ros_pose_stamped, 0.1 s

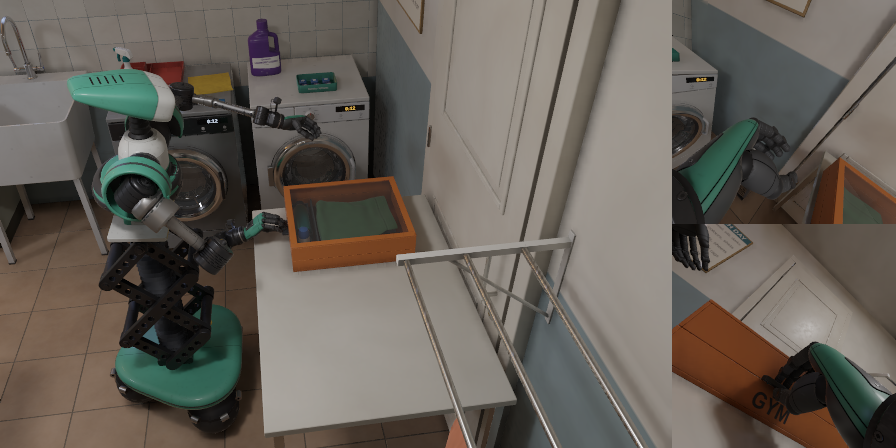R 446 23 58, 94 4 -34, 33 3 94, 5, tips 16 36 124, 21 55 125, 4 56 126, -13 55 122, -27 51 108. L 597 365 231, 68 -54 -49, -62 -79 1, 31, tips 15 -24 124, 21 -70 126, 4 -70 126, -12 -70 121, -27 -72 109. Base. Camera 479 -1726 1418, 7 78 -62, 99 -10 -1
right_pose: {position: {x: 0.4464, y: 0.0228, z: 0.0581}, orientation: {x: 0.562, y: 0.594, z: 0.414, w: 0.401}}
right_gripper: {position: 0.0050}
right_thumb: {thumb_x: 0.0156, thumb_y: 0.0356, thumb_z: 0.1245}
right_index: {index_x: 0.0213, index_y: 0.0552, index_z: 0.1254}
right_middle: {middle_x: 0.0035, middle_y: 0.0559, middle_z: 0.1264}
right_ring: {ring_x: -0.0129, ring_y: 0.0545, ring_z: 0.1223}
right_little: {little_x: -0.0274, little_y: 0.0513, little_z: 0.1085}
left_pose: {position: {x: 0.5973, y: 0.3650, z: 0.2307}, orientation: {x: 0.817, y: -0.280, z: 0.475, w: 0.167}}
left_gripper: {position: 0.0309}
left_thumb: {thumb_x: 0.0146, thumb_y: -0.0241, thumb_z: 0.1243}
left_index: {index_x: 0.0212, index_y: -0.0700, index_z: 0.1257}
left_middle: {middle_x: 0.0044, middle_y: -0.0702, middle_z: 0.1255}
left_ring: {ring_x: -0.0121, ring_y: -0.0704, ring_z: 0.1214}
left_little: {little_x: -0.0274, little_y: -0.0725, little_z: 0.1091}
base: {forward: 0.0000, left: 0.0000, turn_left: 0.000}

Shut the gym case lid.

right_pose: {position: {x: 0.4464, y: 0.0229, z: 0.0575}, orientation: {x: 0.563, y: 0.595, z: 0.412, w: 0.399}}
right_gripper: {position: 0.0067}
right_thumb: {thumb_x: 0.0157, thumb_y: 0.0354, thumb_z: 0.1244}
right_index: {index_x: 0.0223, index_y: 0.0568, index_z: 0.1254}
right_middle: {middle_x: 0.0037, middle_y: 0.0566, middle_z: 0.1264}
right_ring: {ring_x: -0.0128, ring_y: 0.0553, ring_z: 0.1222}
right_little: {little_x: -0.0274, little_y: 0.0538, little_z: 0.1085}
left_pose: {position: {x: 0.5972, y: 0.3650, z: 0.2303}, orientation: {x: 0.817, y: -0.280, z: 0.475, w: 0.167}}
left_thumb: {thumb_x: 0.0147, thumb_y: -0.0242, thumb_z: 0.1243}
left_middle: {middle_x: 0.0044, middle_y: -0.0703, middle_z: 0.1256}
left_ring: {ring_x: -0.0121, ring_y: -0.0697, ring_z: 0.1214}
left_little: {little_x: -0.0280, little_y: -0.0725, little_z: 0.1091}
base: {forward: -0.0002, left: 0.0000, turn_left: 0.000}
